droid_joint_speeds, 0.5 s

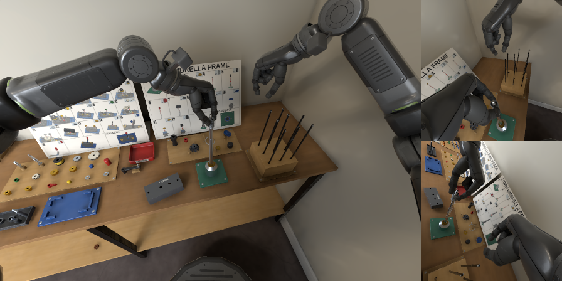R joints 85 36 -51 85 88 -87 -14, 549 -143 317, 0 0 -100, 50 86 0, 7, tips 15 31 125, 15 63 126, 6 43 74, -10 40 66, -22 39 60. L joints 97 38 -81 103 95 -56 39, 472 9 283, -26 -35 -90, -82 58 1, 5, tips 15 -31 125, 16 -58 126, 7 -45 63, -10 -43 56, -22 -42 51. Torso joints 256. Base. Head 1 44. Camera 111 1 593, 67 1 -74, 2 -100 0

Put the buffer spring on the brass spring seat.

[0.00, 0.00, 0.00, 0.00, 0.00, 0.00, 0.00, 0.93, 0.000, 0.000, 0.000, 0.000, 0.000, 0.000, 0.000, 0.000, 0.000, 0.000, 0.000, 0.000, 0.000, 0.000, 0.000, -0.27, 0.02, -0.14, 0.03, -0.27, 0.26, -0.01, 1.00, 0.000, 0.000, 0.000, 0.000, 0.000, 0.000, 0.000, 0.000, 0.000, 0.000, 0.000, 0.000, 0.000, 0.000, 0.000, 0.000, 0.000, 0.000, 0.000, 0.00, 0.00]
